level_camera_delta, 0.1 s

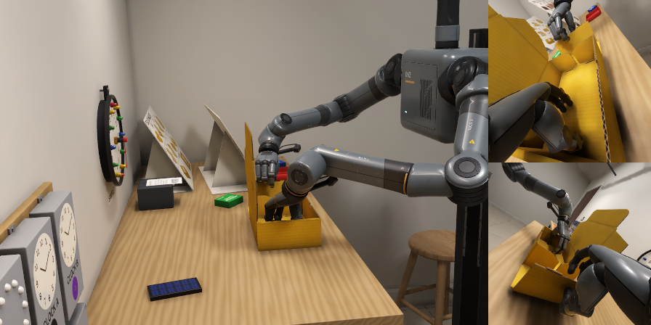R 57 465 1587, -6 90 -44, -20 -44 -88, 15, tips 17 23 108, 26 65 108, 6 44 74, -13 40 66. L 83 512 1330, -2 100 -1, 56 0 -83, 58, tips 17 -10 123, 27 -86 124, 6 -83 124, -13 -40 67. Base. Camera 1331, -1 23 97, 100 5 0

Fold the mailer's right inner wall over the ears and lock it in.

R499504501514505495485t501508498i500497500m500500498r500500498 L502512499500500499485t500494501i500502501m500499501r500500500 B500500500
